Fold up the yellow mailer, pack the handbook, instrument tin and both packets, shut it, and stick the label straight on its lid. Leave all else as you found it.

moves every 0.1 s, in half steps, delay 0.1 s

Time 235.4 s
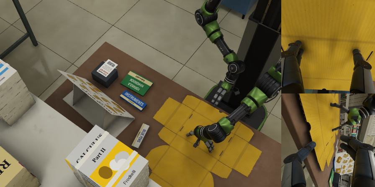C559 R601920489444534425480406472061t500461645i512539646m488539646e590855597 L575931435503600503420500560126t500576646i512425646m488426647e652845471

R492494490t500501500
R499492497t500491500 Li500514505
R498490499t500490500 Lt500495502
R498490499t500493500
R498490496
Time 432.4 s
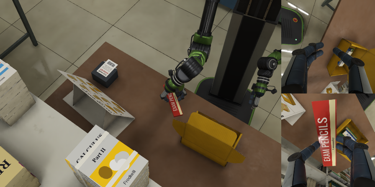C559 R536848455500600500597500526038t500471645i512527646m488527646e573845525 L647898472485594469477466409023t500521645i512480647m488480646e730847555

B517533488
B516530489
B514526491
B512522492
B509518493
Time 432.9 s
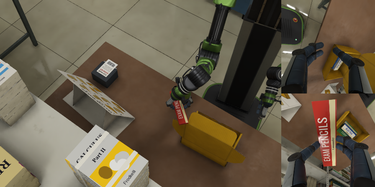C559 R542848445500600500597500522038t500471645i512527646m488527646e583845513 L654898458484594470473466410023t500521645i512480647m488480646e741847536

B508515494
B506511496
B504507498
hold
hold
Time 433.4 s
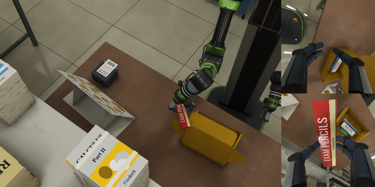C559 R545848441500600500598500521038t500471645i512527646m488527646e587845508 L656898452483594470472466410023t500521645i512480647m488480646e745847528

hold
hold
hold
hold
R544492520497482498500
